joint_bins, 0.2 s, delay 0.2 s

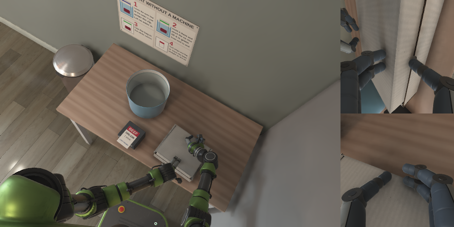R joints 3 13 55 65 -57 25, 649 -139 89, 71 14 -69, 21 -98 1, 17, tips 0 -18 146, 12 17 146, -12 16 146. L joints -45 3 78 -2 -78 31, 460 -81 93, 67 -17 -72, -70 18 -70, 37, tips 0 28 145, 12 -26 147, -12 -26 146. Torso joints 801. Base. Camera 129 -21 1481, 40 4 -92, 35 -93 11

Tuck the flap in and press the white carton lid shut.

128 128 128 128 128 128 43 128 128 128 128 128 128 128 128 128 127 130 119 128 133 129 80 128 132 129 128 123 129 128 124 129 128 128 128 128
